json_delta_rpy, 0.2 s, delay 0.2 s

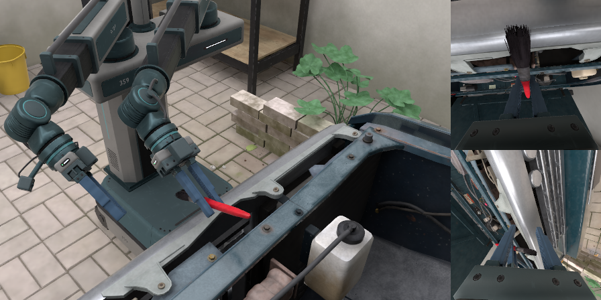R 581 -512 913, 77 20 -60, -63 40 -67, 44. L 710 -388 932, 85 0 -52, 0 100 0, 16. Camera 1111 -755 1497, -56 55 -62, 70 71 0

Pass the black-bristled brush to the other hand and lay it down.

{"right": {"position": {"x": 0.0, "y": 0.2, "z": 1.8}}, "left": {"position": {"x": 0.1, "y": 0.3, "z": 1.9}, "grip": 0.00}}
